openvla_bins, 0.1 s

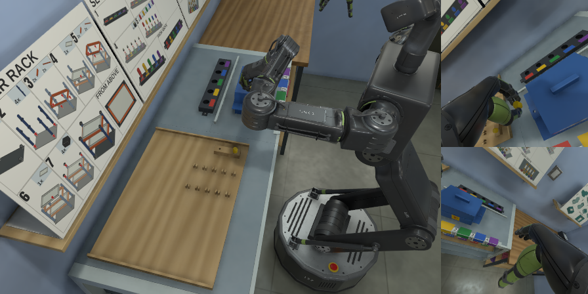R 462 -544 1294, 0 66 75, -88 -36 32, 96, tips 15 -12 123, 21 106 124, 4 106 125, -13 107 122, -28 104 102. L 120 -228 1238, 0 65 76, 98 17 -14, 11, tips 15 -33 124, 24 -59 125, 6 -59 125, -10 -43 56, -22 -42 51. Base. Camera 1778, 0 -66 -75

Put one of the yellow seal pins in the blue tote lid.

128 128 128 128 128 128 255 128 128 128 128 128 128 128 128 128 128 128 128 128 128 128 129 136 139 129 128 128 0 128 127 128 128 128 128 128 128 128 128 128 128 128 128 128 128 128 128
